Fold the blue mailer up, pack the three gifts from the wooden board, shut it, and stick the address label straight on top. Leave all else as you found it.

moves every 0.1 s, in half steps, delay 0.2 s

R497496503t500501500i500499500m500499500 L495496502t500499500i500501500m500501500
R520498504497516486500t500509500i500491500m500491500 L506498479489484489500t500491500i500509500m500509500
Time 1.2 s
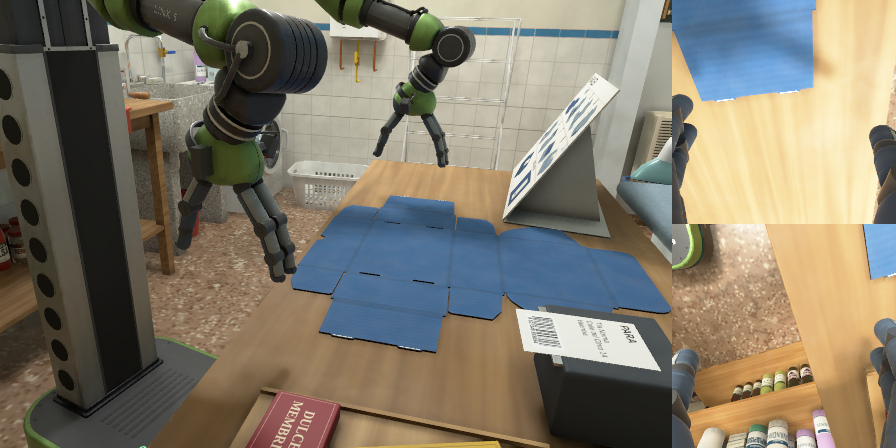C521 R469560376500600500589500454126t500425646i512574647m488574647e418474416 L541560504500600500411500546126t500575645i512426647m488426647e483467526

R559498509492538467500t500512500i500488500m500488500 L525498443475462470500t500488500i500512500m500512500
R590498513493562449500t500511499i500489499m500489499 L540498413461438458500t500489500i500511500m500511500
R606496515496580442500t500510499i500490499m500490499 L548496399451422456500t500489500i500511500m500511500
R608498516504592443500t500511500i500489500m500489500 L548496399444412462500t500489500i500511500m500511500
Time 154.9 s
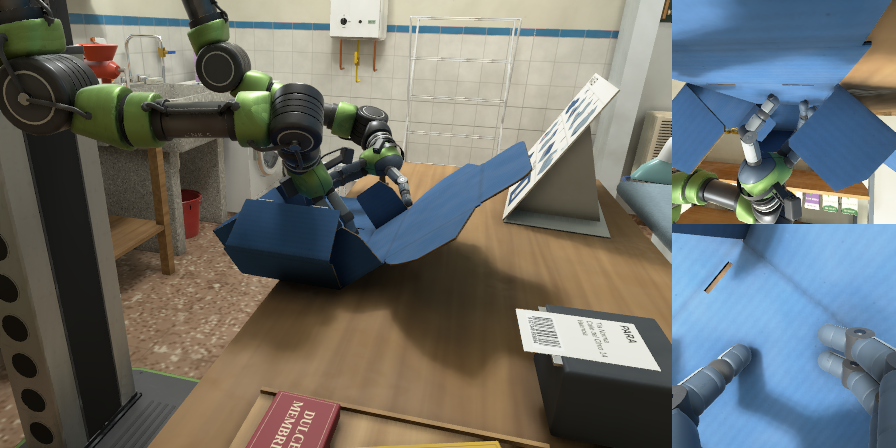C521 R501579438540590514545493411050t500466646i512533646m488533647e400521419 L513573468461546420589496454126t500593633i512408635m488407634e438519525

Rm500496500 L497500501
R498500499500500500500t500498500 L498500499
hold
L500498500
Rm500498499
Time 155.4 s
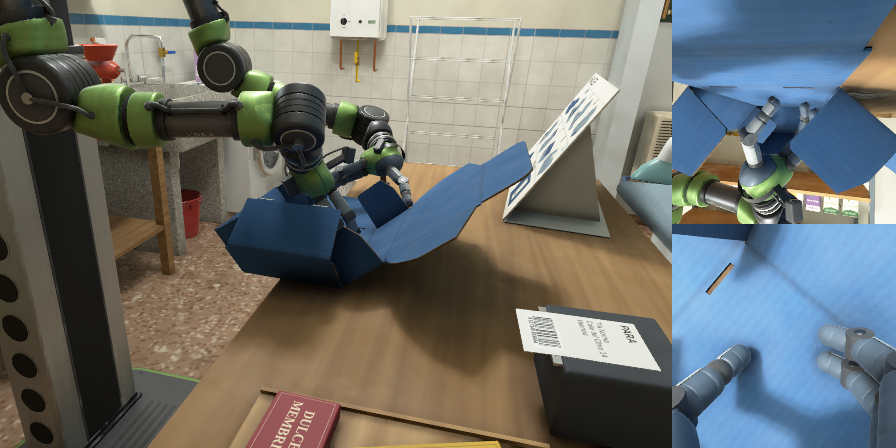C521 R502579439541590514546493411050t500465646i512533646m488532647e401521419 L513573468460546421588496453126t500594633i512408634m488407634e438518526

Rt500500499
R497500501t500501500m500499499
R504504510t500501500m500501500 L499502508501500498500
R514510525502498501500m500502500 L503506519502500496500
R522512537502496501500m500502500 L509510532504502495500
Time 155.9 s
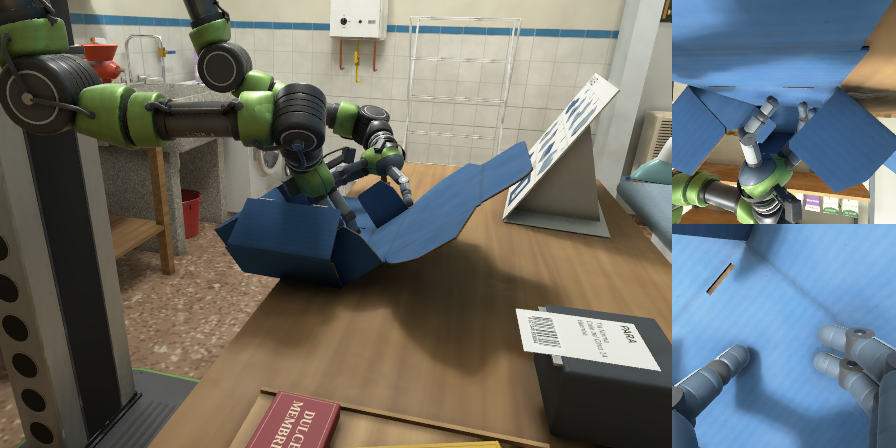C521 R502579439540590514546493411050t500465645i512533646m488530646e401521419 L513573468460546421588496453126t500594633i512408634m488407634e438518526

R526512543m500502500 L513512538504502495500
R525510540500496500500m500501501 L515514538504502495500
R519510534 L515514538504502495500
R512502522t500497501 L511510531504502495500
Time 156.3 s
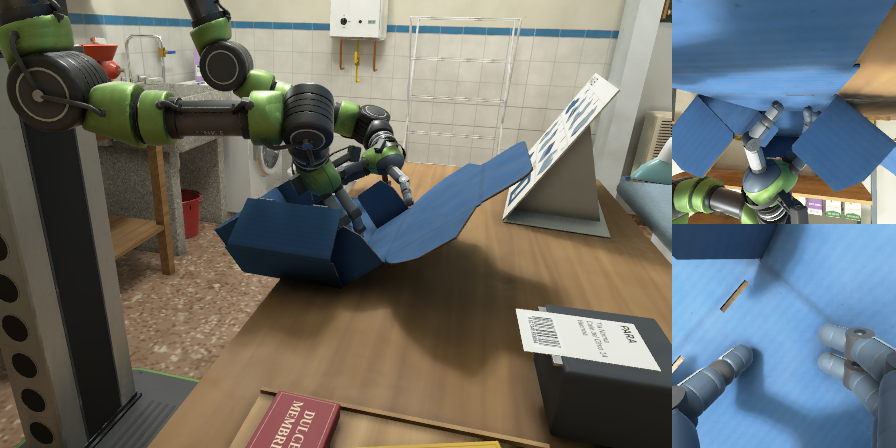C521 R505579444540590515547494412048t500468645i512533646m488533646e405520420 L514575473461549422588495453126t500594633i512408634m488407634e440518527

R504490512t500496501m500499501
R485488509m500498501
R463488511
R459498509t500501500m500499500
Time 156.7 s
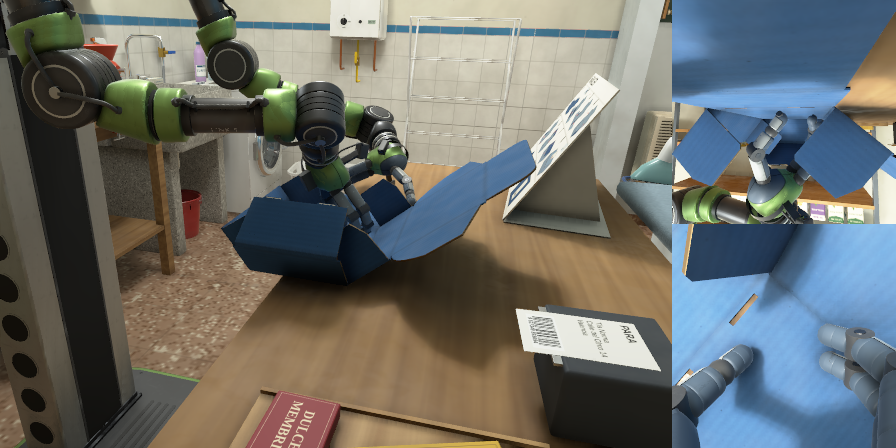C521 R508579448540591515548493413050t500467645i512533646m488534647e408519421 L517577478461551423587493452126t500594633i512408634m488407634e442517528

R469508507t500501500
R486520503
R496526500
R498526499
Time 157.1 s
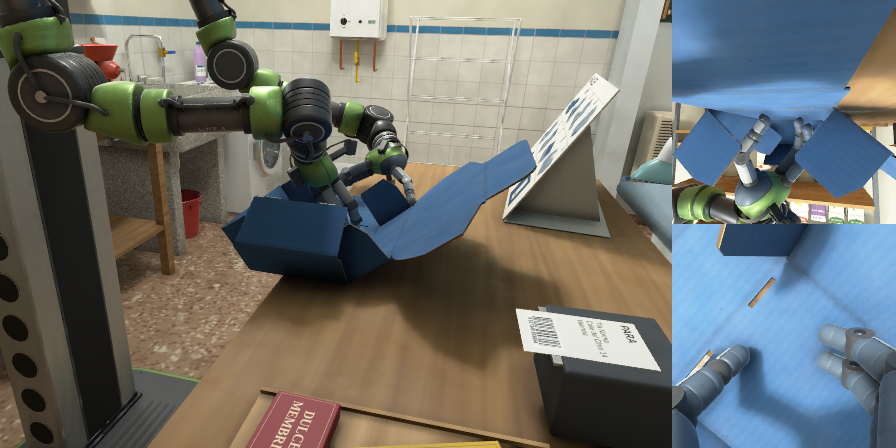C521 R502578450540590515548493413050t500465646i512533646m488533647e402521422 L516577479461551423587493452126t500594633i512408634m488407634e442517528

hold
hold
Rm500500501
hold
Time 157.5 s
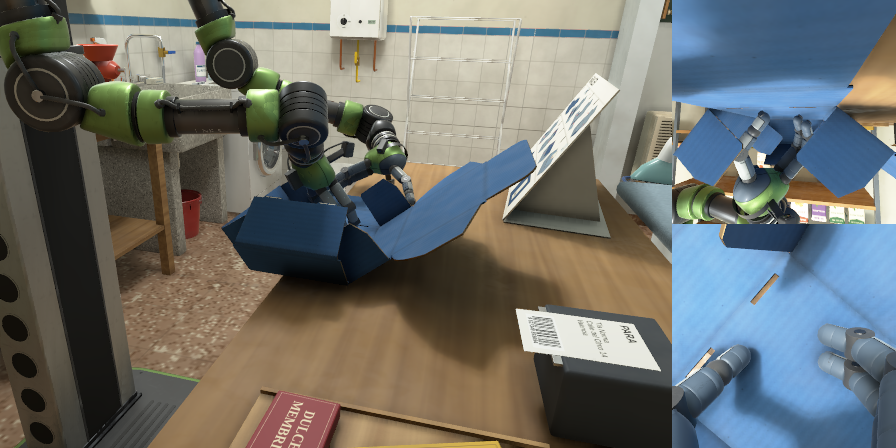C521 R502579450541590516548494413050t500466645i512533646m488533646e402521422 L516577478462551423587493452126t500594633i512408634m488407634e442517528

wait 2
Rm500500502 L502500501
L503502499
Rt500501501
L503500499
Rm500500502
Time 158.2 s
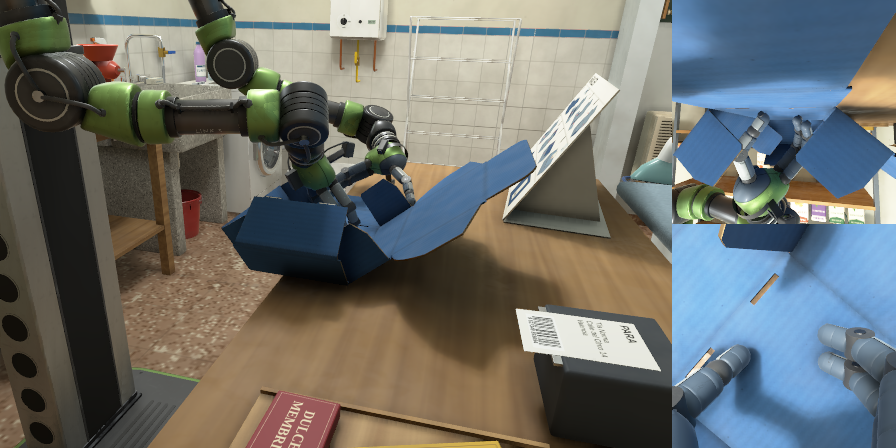C521 R502579450540590516548494413050t500466645i512533646m488533646e402521421 L516577479462551423587493452126t500594633i512408634m488407634e443517528

hold
Rm500500502
R498520499
R498504499
R491490490500502500500m500500502 L498504488504500502500
R476488458500504500500 L487510452514500503500
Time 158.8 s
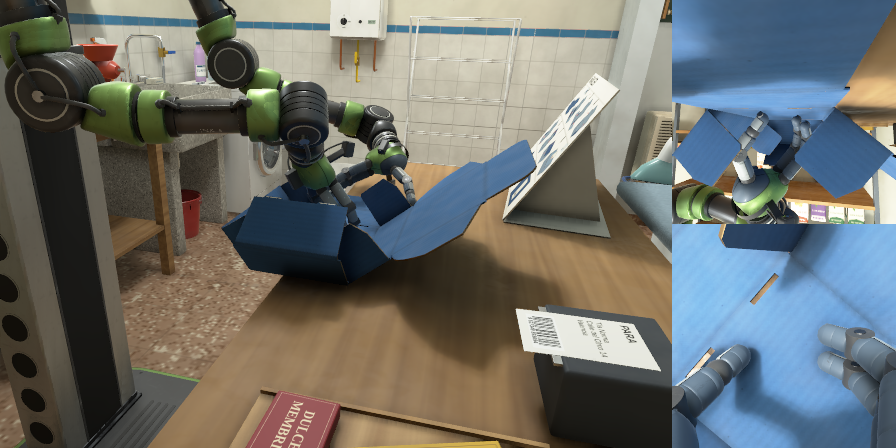C521 R502579450540590515548493413050t500466646i512533646m488533646e402521422 L517577478462551423587493452126t500594633i512408634m488407634e443517528

R464492434501506498500m500501501 L478512417519502506500
R466502441m500500499 L469506405516506504500
R478514465t500499500 L471498423506508500500
R490524487 L474488459495506496500
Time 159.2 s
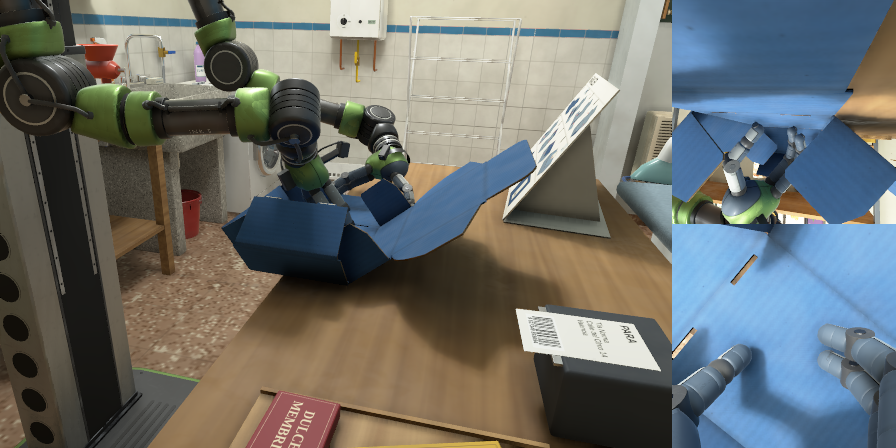C521 R498578443541590514546494411050t500466646i512533646m488533648e398522420 L515579470459556428587499451126t500594633i512408634m488407634e441518525

R499526497 L474484489489504495500
R497526501m500501500 L472484504487502495500
L472486506489502495500t500501500
Rt500499500 L472490506493502491500
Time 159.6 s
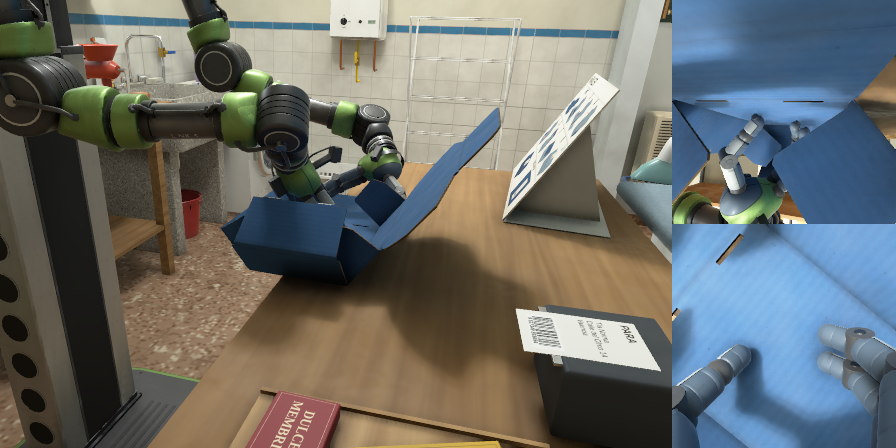C521 R497579440542590515546493411050t500466645i512533646m488533646e395522420 L510577463458555428585497448126t500594633i512408634m488407634e438518523

L469496507497502490500
L467502508501502487500t500499501
Rt500499501m500500502 L467506506505500489500
L471506497503492493500t500497502
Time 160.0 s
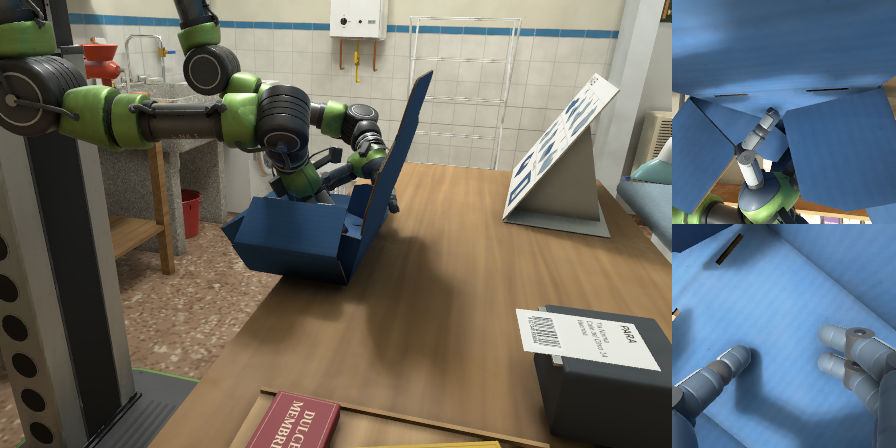C521 R497579440542590515546494411050t500466645i512533646m488533645e396522420 L505576464461555426585491448126t500596632i512408634m488407634e432520524

L480506492502486496500t500496503
L487504490501488498500t500495503
Rm500501503 L491504494t500494504
Rt500499502
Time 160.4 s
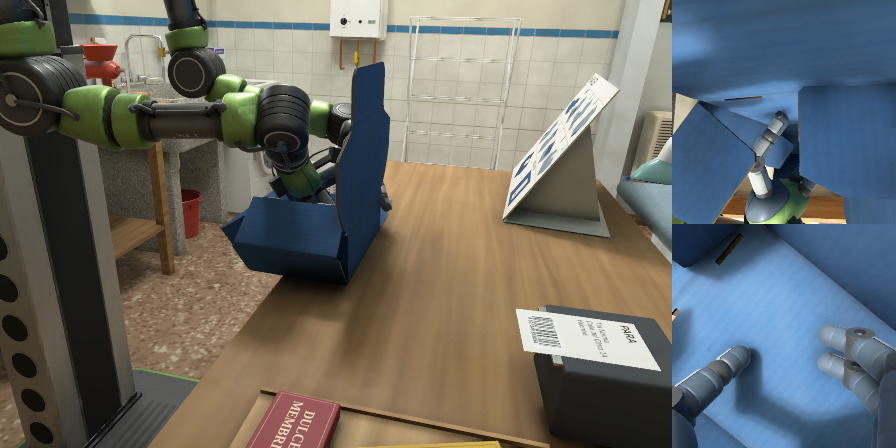C521 R497579440542590515545493411050t500466645i512533646m488533646e396522420 L502576464468557425588488453126t500598630i512408634m488407634e423522525

Lt500493504
hold
L494508498503502499500t500493505
Rm500502502 L495520496512502496500
L496530494517498494500t500493505
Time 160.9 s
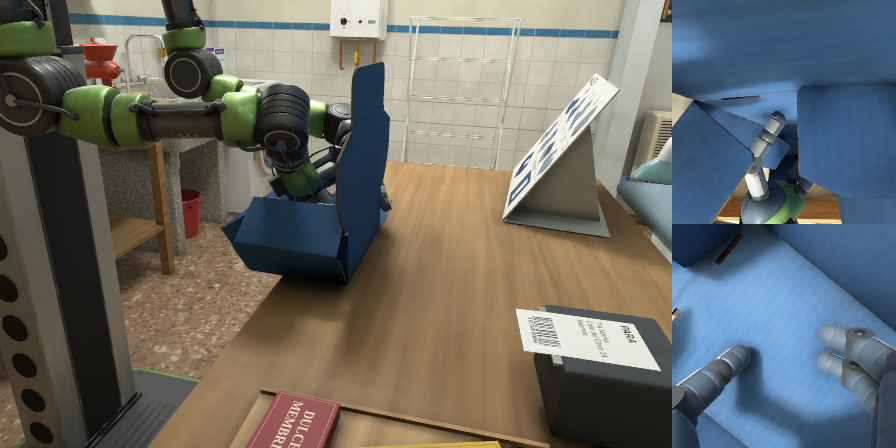C521 R497579440542590514545493411050t500466646i512533646m488532647e396522420 L502576464469558424589488455126t500595632i512408634m488407634e421522525

L492526488514490497500t500492505
Rm500502502 L490516483506486500500
L490504483498486504500
L491496485493490508500
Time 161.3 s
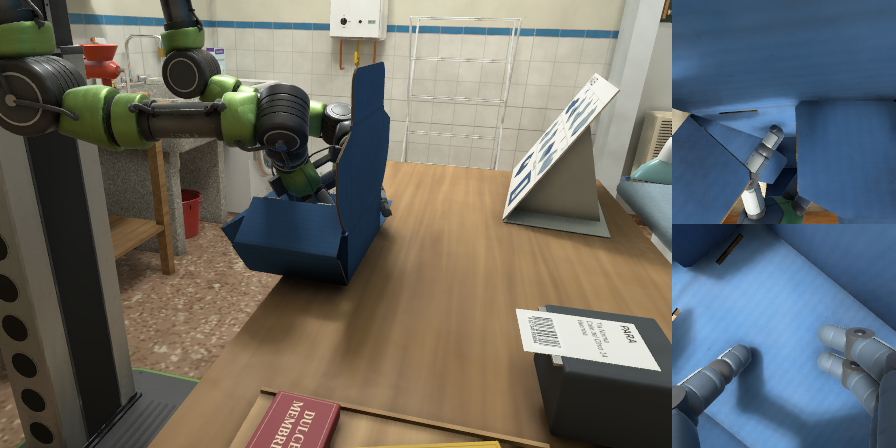C521 R496579440542590514545493411050t500466646i512533646m488533647e396522420 L502579463473563427590488457126t500595632i512408634m488407634e420522525

Rm500502502 L490488487487494510500t500493505m500502501
L492480488484496513500
Rt500498500 L495472487481498514500t500492505m500504502
Rm500503501 L496466488480498518500m500504502
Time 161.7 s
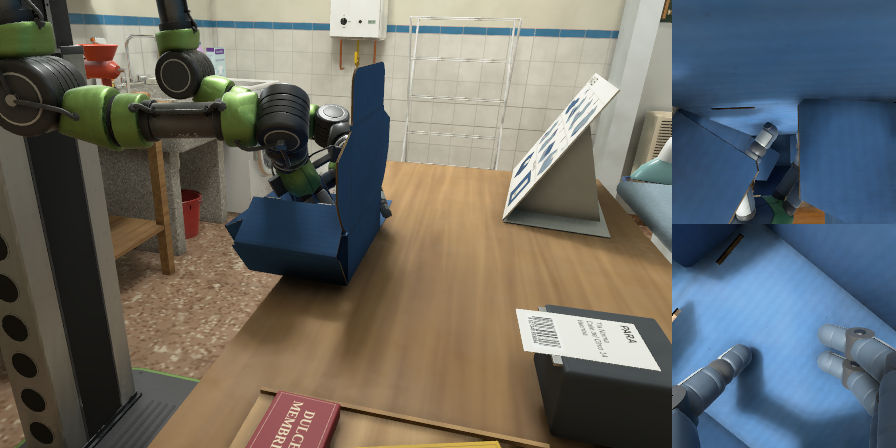C521 R496579440542590514545493411049t500466646i512533646m488533647e395522420 L502579461478560423593490465126t500595632i512408634m488404633e417523526

R497526501501500503500 L498464488480500518500m500504502
L498466488483502515500
L499476491488502508500
Rt500498501 Lt500494504
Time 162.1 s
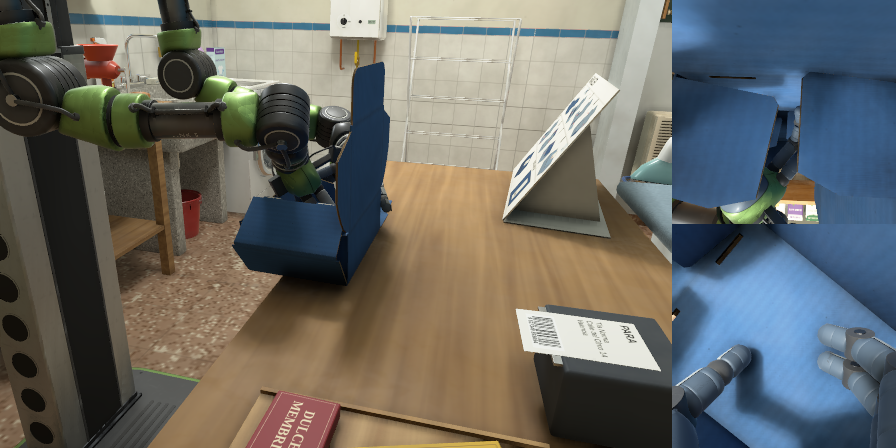C521 R497579440541590514545493411050t500466645i512533646m488533646e395522420 L501574460474548416595496468126t500593633i512408634m488407634e418523526

Rm500502502
L496498494500504500500t500496503
hold
Rm500502503 Lm500501501
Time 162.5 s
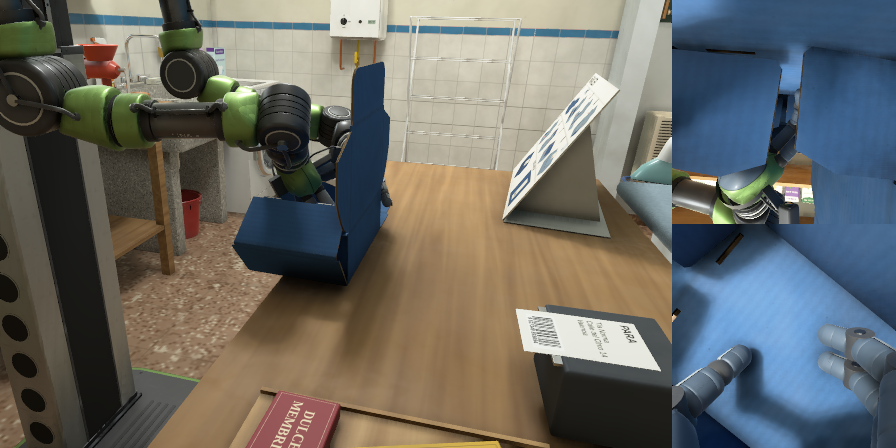C521 R497579440541590514545493411050t500466645i512533646m488533646e396522420 L502571460472542414595498468126t500592634i512408634m488408634e419523526

Rt500497502 L498498495
L502498494t500496503
L504498495
Rt500497501m500503502
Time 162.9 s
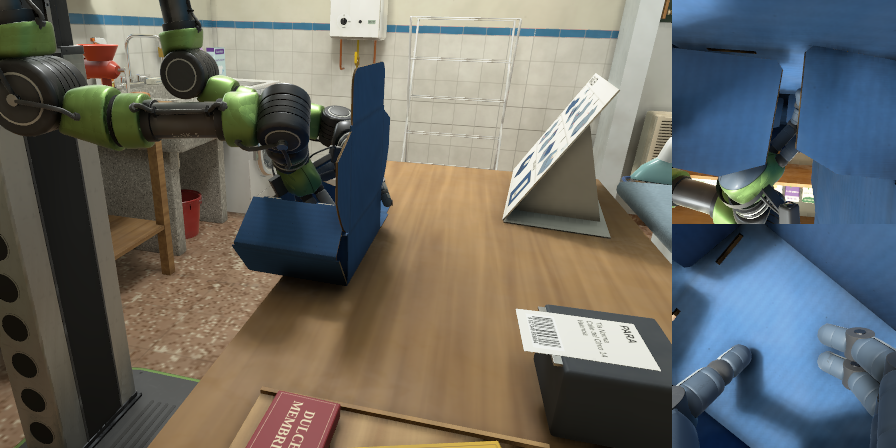C521 R497579440541590514545493411050t500466646i512533646m488533647e396522420 L501571460472542414595498468126t500593633i512408634m488407634e419523526

R498518499
R499498497 L502500496t500497502
R498466495
R494418493500502500500t500497500
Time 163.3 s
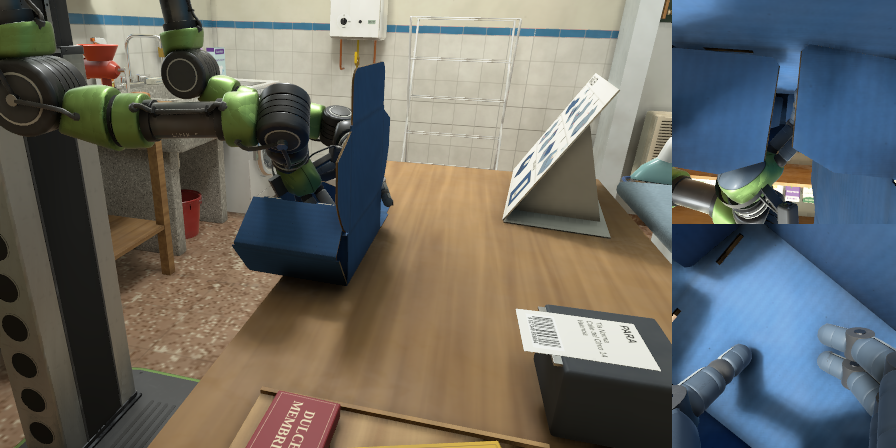C521 R496579440541590514545493411049t500466646i512533646m488533647e396522420 L502571460472542414595498468126t500593634i512408634m488406634e420522526

R487376490501500498500t500498499i500502500m500502499 Lt500498501m500503502
R479360487501492492500t500499499m500501498 Lt500499501
R475366472500482478500t500500499m500500498 Lt500499500
R464394440496466451500 Lt500499500
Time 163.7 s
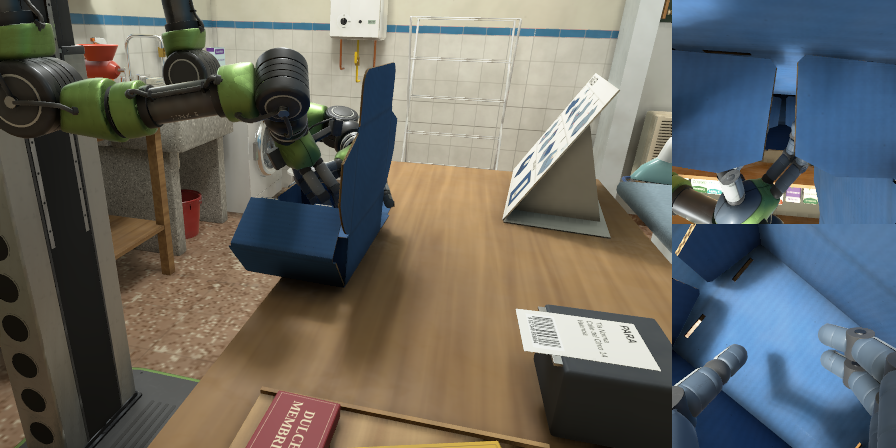C521 R496564439541590514545494411055t500463646i512534646m488536648e395522420 L502571459471542414594498467126t500592634i512408634m488406634e420523525

R452424407490454425500 Lt500499500
R443450382476444410500 Lt500499500
R437464373464440408500 Lt500500501m500504502
R436482377455436415500 Lt500500501
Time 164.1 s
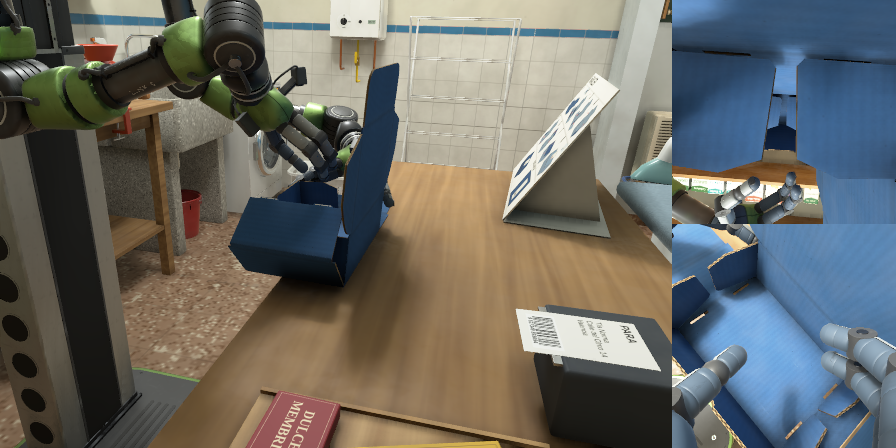C521 R490546427564574523558474423055t500463645i512535646m488536646e386523419 L502571459471542414594498467126t500593633i512408634m488406634e420522525

R433500384449434423500
R429532400454434432500 Lt500499501
R423562414460434434500
R427592431461446426500
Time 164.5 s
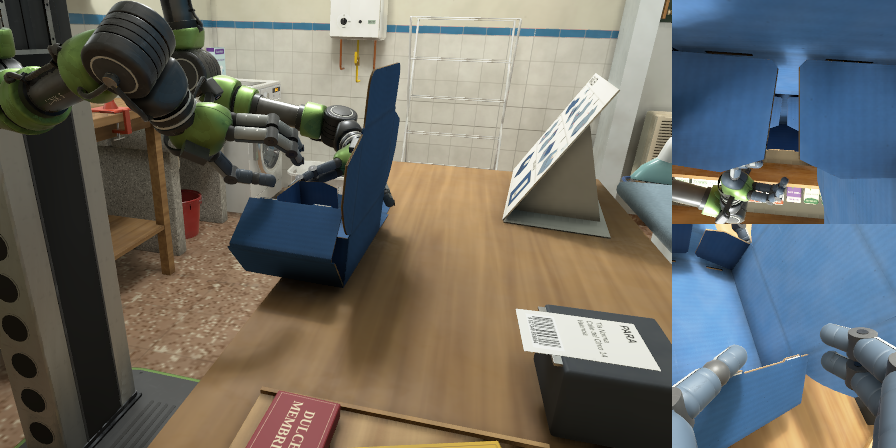C521 R479542406582543537556428459055t500463645i512535646m488536646e373523425 L502571459471542414594498467126t500595633i512408634m488408634e420522525

R437610448461460415500 Lt500501499i500501501
R476610484465478421500 Lt500499500i500503502m500503502
R519596516472490437500 Lt500496502i500505503m500504503
R542566534483498463500
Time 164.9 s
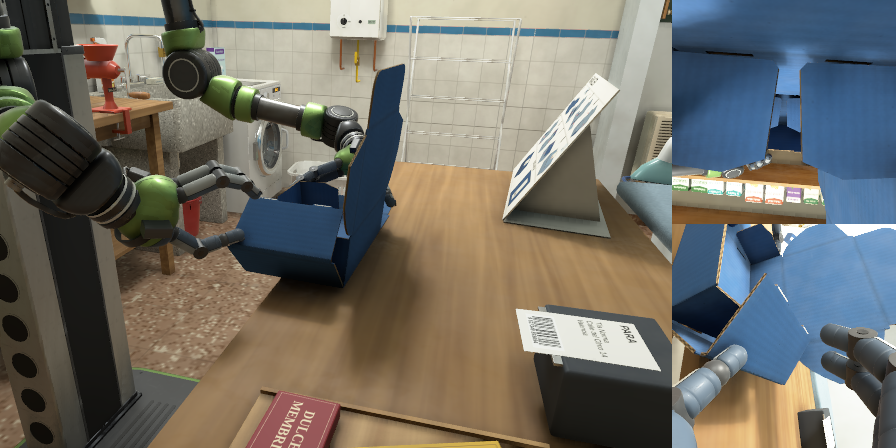C521 R468557395581515557523403493053t500465645i512535646m488536646e373522429 L502571459471542414594498467126t500596632i512408635m488408634e420522525

R540534534489500485500t500496501
R528506531475498503500 Lt500498501i500500501m500503502
R520492536456494512500t500497500 Lt500500501i500499500
R518484542442490520500t500498500 Li500498499m500502501
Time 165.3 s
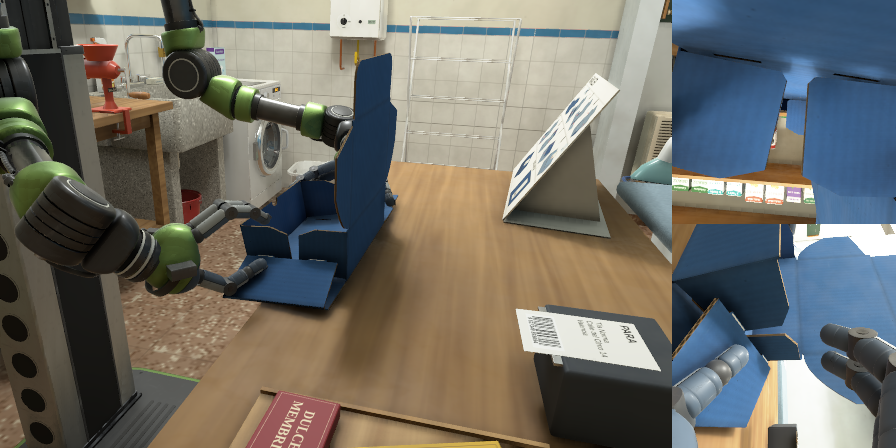C521 R474567399581504559502400504054t500464646i512535646m488536646e373522429 L503571459471542414594498467126t500594632i512412637m488408635e420522525

R515482543437490522500
R516486541437490522500
R515490538440490521500 Lt500495503i500502501m500504502
R511494526458494513500 Lt500493504i500504502m500505503
